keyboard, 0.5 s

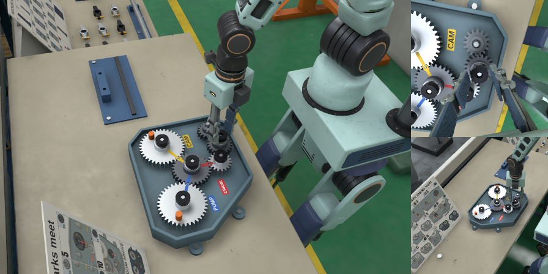R 90 727 653, 0 100 0, 71 -1 70, 40. Base. Camera 828, 5 75 65, 100 -7 0

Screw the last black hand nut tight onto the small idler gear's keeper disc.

> x22
